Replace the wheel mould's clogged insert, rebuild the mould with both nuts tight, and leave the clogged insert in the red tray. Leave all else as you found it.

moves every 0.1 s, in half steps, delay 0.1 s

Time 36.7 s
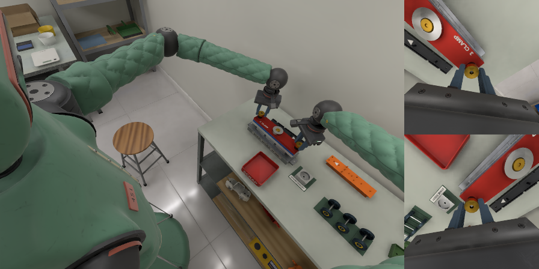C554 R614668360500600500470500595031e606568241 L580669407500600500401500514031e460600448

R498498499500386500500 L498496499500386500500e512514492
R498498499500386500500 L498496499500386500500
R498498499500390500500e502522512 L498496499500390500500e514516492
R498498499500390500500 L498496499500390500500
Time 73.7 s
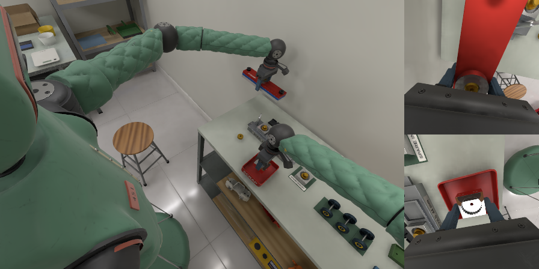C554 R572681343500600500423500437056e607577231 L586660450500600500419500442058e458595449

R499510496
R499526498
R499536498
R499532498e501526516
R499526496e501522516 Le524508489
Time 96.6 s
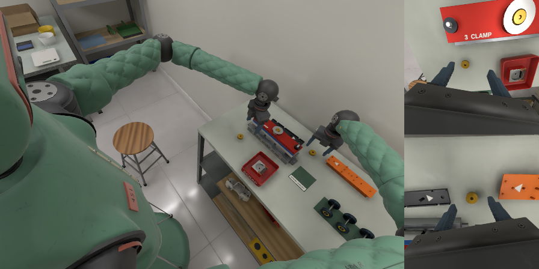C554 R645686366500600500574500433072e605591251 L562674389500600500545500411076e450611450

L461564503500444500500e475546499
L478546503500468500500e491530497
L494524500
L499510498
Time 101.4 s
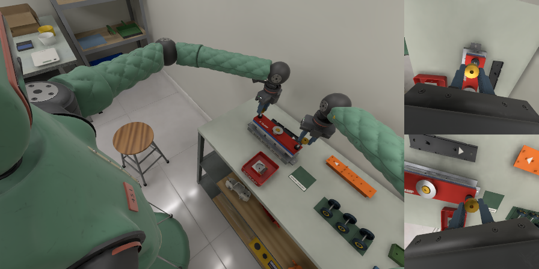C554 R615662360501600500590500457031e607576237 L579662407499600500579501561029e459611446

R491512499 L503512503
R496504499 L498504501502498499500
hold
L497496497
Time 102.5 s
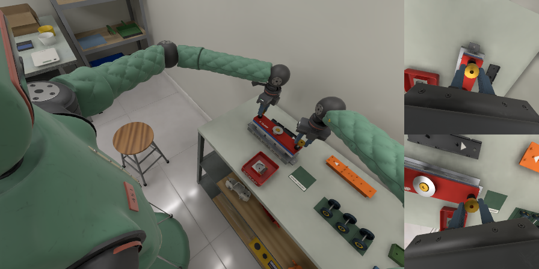C554 R614664360500600500591500458031e607577237 L580665407500600500576500565029e459612446

R498498499 L498498499
R498502499 L498502499
R498506499e500512519 L498506499499498498500
R498508499e500512519 L498508499
R498506501e500514519 L498508499
R498506499e500514519 L499506498
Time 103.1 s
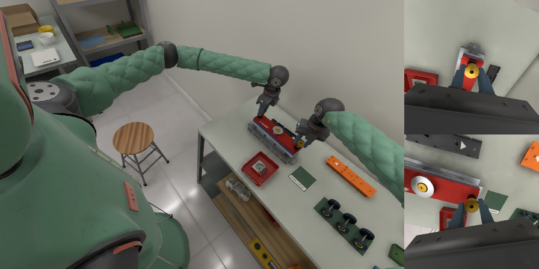C554 R614666360500600500591500458031e607577237 L580667407501600500576500565029e459613446

R498506499 L498508499
R498508499 L498508499
R498506499 L498504499
R498496499 L498496499
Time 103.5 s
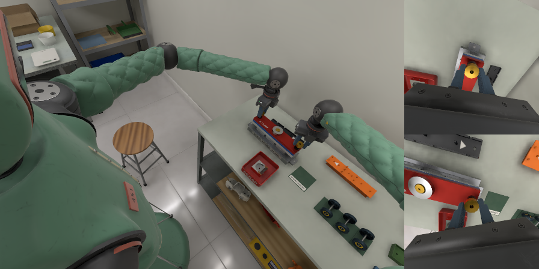C554 R614668360500600500591500458031e607578237 L580668407501600500576499565029e459614446

hold
hold
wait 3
R498494499500536500500 L496496499500538500500
R498494499501574502500 L496496499501576502500
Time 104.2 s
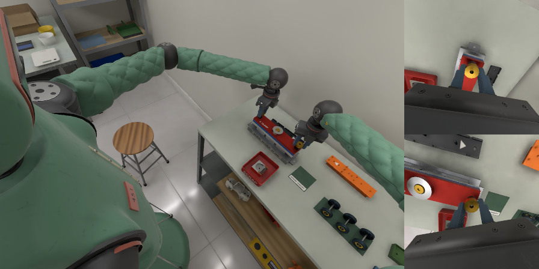C554 R614668360500600500586500449031e607578237 L580668407501600500582499558029e459614446

R498494499500598500500e500506519 L496496499501598502500e515490495
R498494499500608500500 L498496499500606500500
R498494499500612500500 L498496501500612500500e515488495
R498494499500612500500 L498496501500614500500
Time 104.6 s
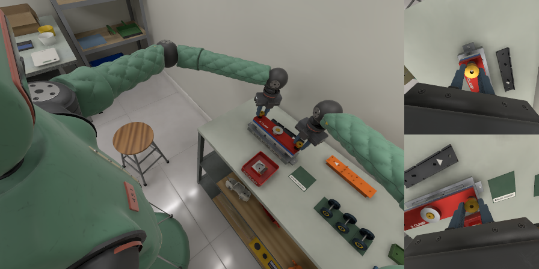C554 R614668360500600500529500404031e607578238 L580669407500600500599500487029e459611446

R498494499500612500500e499504517 L498496501500612500500
R498496499500612500500 L498498501500610500500
R497496497500612500500e499500517 L498498501500612500500e513488496
R497496497500612500500 L500498500500612500500
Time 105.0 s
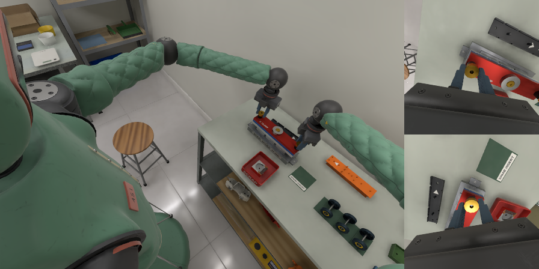C554 R614668360500600500450500413031e607576238 L580669407500600500558500419029e459608447

R497496497500610500500 L500498500502610499500
R497496497500614500500e499504517 L500498500502614499500e515494493
R497496497500612500500 L499498498500612500500
R497496497500610500500 L499498498500610500500
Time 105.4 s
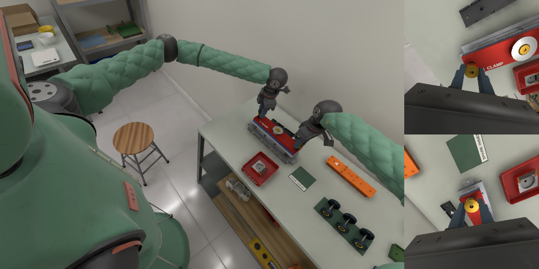C554 R614668360500600500401500485031e607575239 L580669407500600500473500404029e459605447

R497496497500612500500e499502517 L499498498500612500500e515496493
R497496497500614500500 L499498498500614500500
R497496497500614500500 L499498498500614500500
R497496497500612500500e498500520 L499498496499612498500e515496493
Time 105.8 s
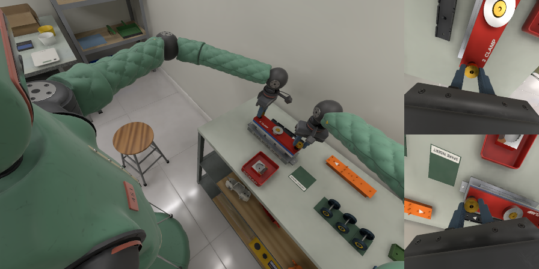C554 R614668360500600500421500562031e607574239 L580669408500600500411500454029e460603447

R497496497500614500500 L499498496499614498500
R495496497500612500500 L499498496500612500500
R495496497500610500500 L497498497500612500500e513498494
R495496497500614500500e498500521 L497498497500614500500
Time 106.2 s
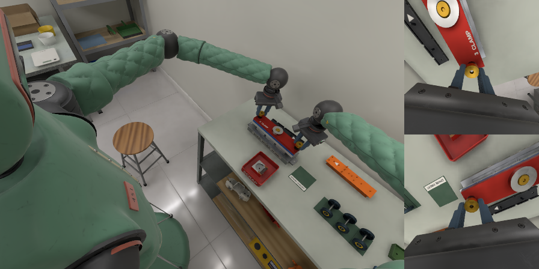C554 R614668360500600500480500598031e606572239 L580669408500600500402500522029e460601448

R495496497500614500500 L497498497500614500500
R495496497500614500500 L497498497500614500500
R495496497500612500500e498500521 L495498497500614500500e513502494
R495496497500608500500 L495498497500608500500
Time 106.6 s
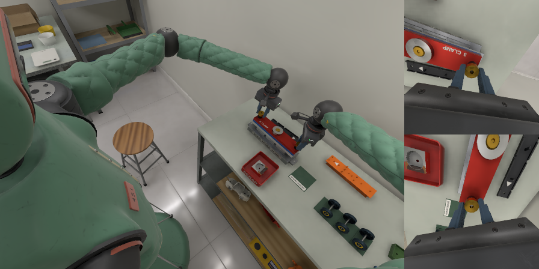C554 R614668360500600500565500576031e606569240 L580669408500600500458500591029e460599448

R495496497500586500500 L495498497500584500500
R495496497500554500500 L495498497500554500500
R497496497500526500500 L495498497500526500500
hold
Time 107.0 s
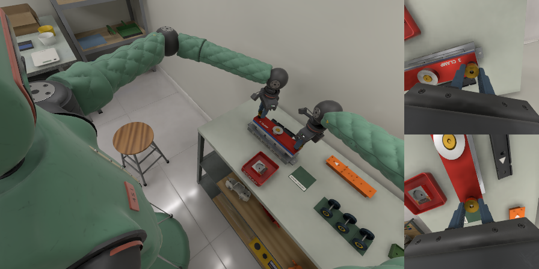C554 R614668360500600500587500549031e606568241 L580669407500600500491500600029e460598448

hold
R498496499500500500500 L498496499500500500500
hold
hold
hold
R498496499500500500500 L498496499500500500500
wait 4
R498496499500498500512 L496498499500498500513
R496496499500490500500 L496498499500490500500
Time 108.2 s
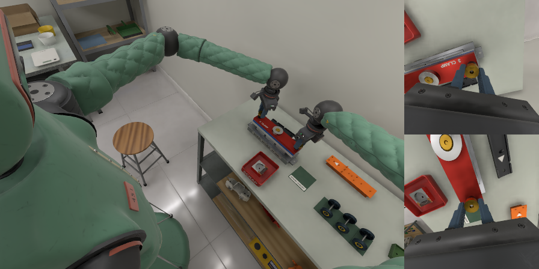C554 R614668360500600500588500548031e606568241 L580669407500600500492500600029e460599448

R496496499500454500500 L494498500500454500500
R498496499500414500500 L496498499500416500500
R499498498500392500500 L498498499500394500500e512514492
R499498498500388500500 L499498498500388500500
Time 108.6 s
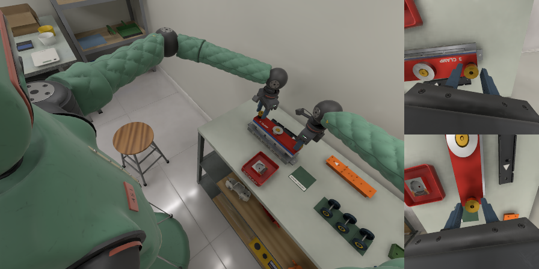C554 R614668360500600500561500579043e606570240 L580669407500600500453500588042e460600448

R498498499500388500500e500516515 L499496498500388500500
R498498499500386500500 L498498499500386500500
R498496501500386500500 L498496499500388500500e512514492
R498496499500386500500 L496496499500388500500
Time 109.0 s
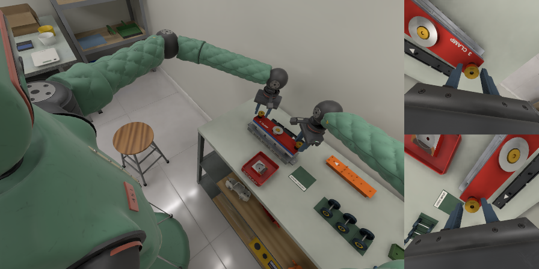C554 R614668360500600500475500597043e606572240 L580669407500600500402500518042e460602447

R498496499502386499500 L498496499500388500500
R498496499502388499500e502520512 L498498499500388500500e512516492
R498496499500390500500 L500496500500390500500
R498496499499388498500 L500496500500388500500
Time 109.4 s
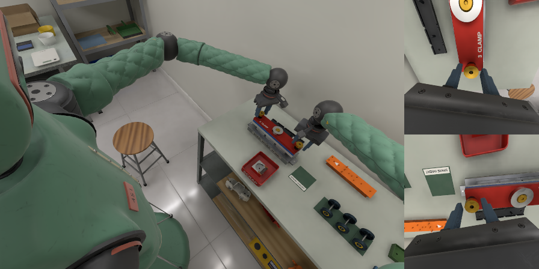C554 R614668360500600500418500557043e607574239 L580669407500600500413500450042e460604447

R498498499500388500500e500518515 L498498499500388500500e510516493
R498498501500388500500 L498496499500390500500
R498496501500388500500 L498496501500390500500
R498496499500388500500 L498498499500388500500e512522490
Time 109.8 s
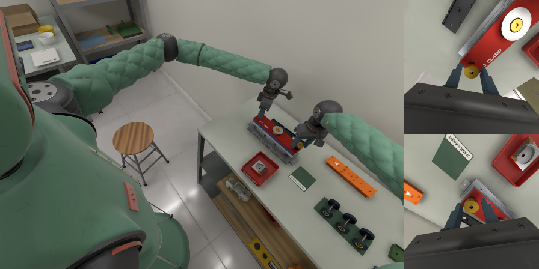C554 R614668360500600500402500480043e607576238 L580669407500600500476500403042e459606447

R499496498500388500500 L498498499500388500500
R499496498500390500500e500514513 L498496499500390500500
R498498499500386500500 L498498499500388500500e512522490
R498496501500386500500 L498496499500388500500
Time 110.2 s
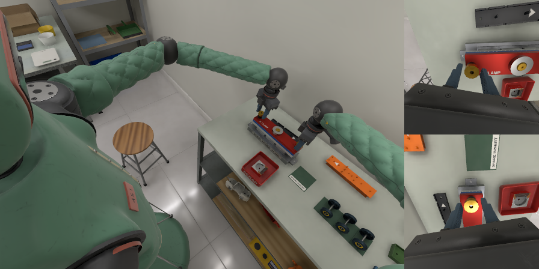C554 R614668360500600500457500410043e607577238 L580669407500600500562500422042e459609447

R498496499500390500500 L498496499500390500500e514518490
R498498499500388500500 L498498499500390500500
R498498499500386500500e500516515 L500498500500388500500e512518490
R498498499500388500500 L498498501500388500500
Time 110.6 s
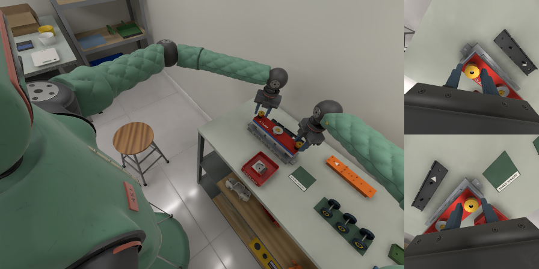C554 R614668360500600500535500407043e607578237 L580669407500600500599500490042e459612446

R500496500500390500500 L498496499502390499500
R498498499500390500500e498514515 L498498499502392499500e510520491
R498496499500418500500 L499496498500418500500
R498494499500458500500 L498496501500458500500
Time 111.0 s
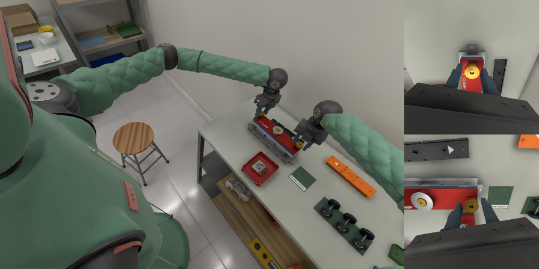C554 R614668360500600500587500450043e607579237 L580669407500600500584500555042e459615445

R498496501500490500500 L498496499500490500500
hold
hold
hold
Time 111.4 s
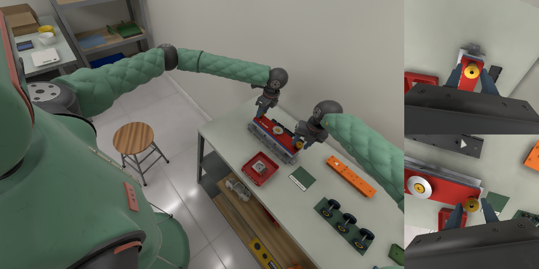C554 R614668360500600500591500458043e607579237 L580669407500600500578500563042e459615445

R498496499500500500476 L498498501500500500476
R498496499500506500500 L498498499500506500500
R499496498500536500500 L498498499500536500500
R498498499500572500500 L498498499500572500500
R498498499499598498500e499504517 L498498499500598500500e511490497
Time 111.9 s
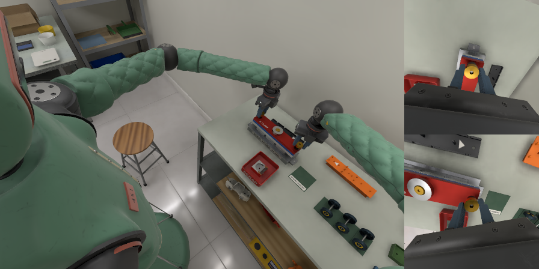C554 R614668360499600500583500444031e607579237 L580669407500600500588500548030e459615445

R498498499499606498500 L498498499500608500500
R498498499500612500500 L498498499500612500500e511488497
R499498498500614500500 L498498499500612500500
R499500498500614500500e500502519 L498498499500614500500e511490497
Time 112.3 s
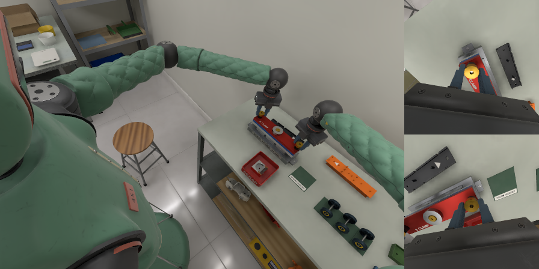C554 R614668360500600500511500401031e607578238 L580669407500600500594500465030e459611446

R499500498500614500500 L498498499500614500500
R499500498500610500500 L498498499500610500500e511490497
R499500496500614500500 L498500499500614500500
R499500496500612500500 L498500499500614500500
